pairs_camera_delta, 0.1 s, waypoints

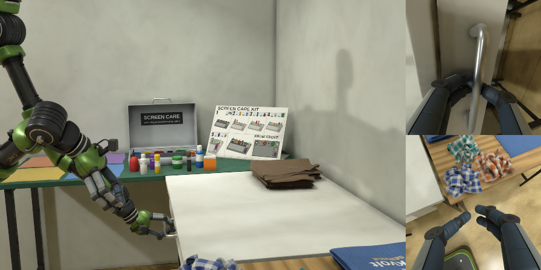R -193 154 998, 55 83 -3, -23 12 -97, 8, tips 0 -13 146, 12 11 147, -12 12 147. L -110 342 1599, 95 24 18, -26 96 12, 0, tips 0 -1 140, 12 -1 142, -12 1 143. Base. Camera 1326, -2 -99 -17

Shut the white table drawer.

R: position x=+1 y=+0 z=+0 thumb thumb_x=+0 thumb_y=+0 thumb_z=+0 index index_x=+0 index_y=+0 index_z=+0 middle middle_x=+0 middle_y=+0 middle_z=+0 | L: position x=-1 y=-3 z=-2 rotation rx=-0.2 ry=+0.1 rz=-0.4 grip=+27 thumb thumb_x=+0 thumb_y=+30 thumb_z=+6 index index_x=+0 index_y=-22 index_z=+4 middle middle_x=+0 middle_y=-28 middle_z=+4 | base forward=+0 left=+0 turn_left=+0.0
